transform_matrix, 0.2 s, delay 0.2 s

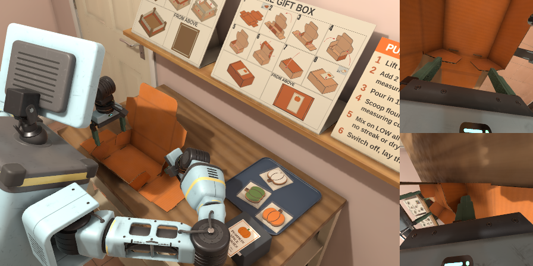R 484 -145 902, 5 69 -72, 1 -72 -70, 0. L 436 121 948, -2 0 -100, -100 0 2, 109. Base. Camera -115 -842 1815, 58 52 -63, 67 -74 0
right matrix: 0.999 0.007 0.047 0.484 -0.027 -0.719 0.695 -0.145 0.039 -0.695 -0.718 0.902; gripper: 0.000
left matrix: 0.001 -1.000 -0.024 0.436 -1.000 -0.001 -0.005 0.121 0.005 0.024 -1.000 0.948; gripper: 0.109
base: 0.000 0.000 0.000

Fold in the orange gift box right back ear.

right matrix: 0.988 0.004 0.157 0.479 -0.092 -0.798 0.595 -0.084 0.128 -0.602 -0.788 0.903
left matrix: 0.002 -1.000 -0.025 0.436 -1.000 -0.002 0.001 0.122 -0.001 0.025 -1.000 0.935; gripper: 0.110
